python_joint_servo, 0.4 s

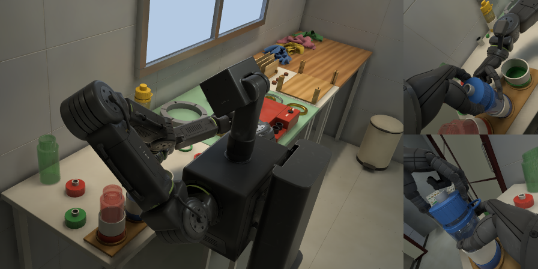R joints 64 56 -84 122 139 -28 3, 348 -6 924, -63 71 -31, 75 67 0, 61, tips 13 4 105, 21 77 106, 5 77 105, -8 35 47, -18 35 43. L joints 144 19 -116 140 80 -55 106, 343 0 992, 0 1 -100, -95 31 0, 55, tips 13 -6 105, 20 -74 106, 5 -74 105, -8 -34 53, -18 -33 48. Torso joints 635. Base. Camera -254 817 1736, 39 -77 -51, -85 -52 13
right.servo_j([1.109, 0.980, -1.474, 2.125, 2.433, -0.489, 0.053])
right.gripper.move(0.061)
right.move_thumb(0.013, 0.004, 0.105)
right.move_index(0.021, 0.077, 0.106)
right.move_middle(0.005, 0.077, 0.105)
right.move_ring(-0.008, 0.035, 0.047)
right.move_little(-0.018, 0.035, 0.043)
left.servo_j([2.515, 0.338, -2.028, 2.447, 1.403, -0.959, 1.848])
left.gripper.move(0.055)
left.move_thumb(0.013, -0.006, 0.105)
left.move_index(0.020, -0.074, 0.106)
left.move_middle(0.005, -0.074, 0.105)
left.move_ring(-0.008, -0.034, 0.053)
left.move_little(-0.018, -0.033, 0.048)
torso.move(0.635)
base.move(0.000, 0.000, 0.000)

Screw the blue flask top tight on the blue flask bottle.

right.servo_j([1.107, 0.978, -1.474, 2.124, 2.434, -0.490, 0.051])
right.gripper.move(0.046)
right.move_thumb(0.013, 0.036, 0.100)
right.move_index(0.019, 0.061, 0.105)
right.move_middle(0.005, 0.063, 0.103)
right.move_ring(-0.008, 0.036, 0.047)
left.servo_j([2.303, 0.631, -2.032, 2.344, 1.745, -0.592, 0.425])
left.gripper.move(0.040)
left.move_thumb(0.014, -0.036, 0.100)
left.move_index(0.019, -0.058, 0.105)
left.move_middle(0.005, -0.058, 0.102)
left.move_ring(-0.008, -0.034, 0.051)
left.move_little(-0.017, -0.033, 0.045)
